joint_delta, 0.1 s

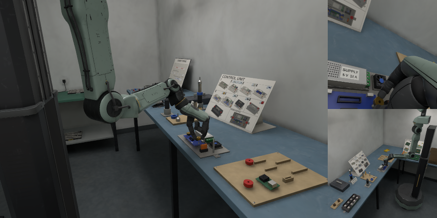R joints -38 -4 99 -34 -79 65, 482 180 859, 1 -1 -100, 90 -44 2, 6, tips 20 37 149, 21 72 150, 8 54 76, -14 51 68. Torso joints 783. Base. Camera 121 -662 1255, 22 93 -27, 97 -25 -5

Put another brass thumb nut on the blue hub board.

R502500495503508503494t500512497i501489497m500499500r500500500 B500500500
